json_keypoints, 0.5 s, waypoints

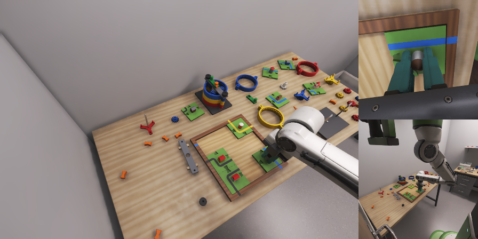R 488 -289 32, 1 2 -100, -99 14 -1, 18. Base. Head -41 54. Camera 498 147 658, 44 -38 -81, -65 -76 0
{"arm": {"points": [486.2, -291.8, 152.4, 506.9, -291.8, 32.7, 469.0, -286.4, 32.3]}, "base": [0.0, 0.0, 0.000], "head": [-0.709, 0.945]}

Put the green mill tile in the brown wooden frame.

{"arm": {"points": [486.3, -291.9, 152.2, 513.0, -292.7, 32.5, 463.0, -285.6, 31.9]}}
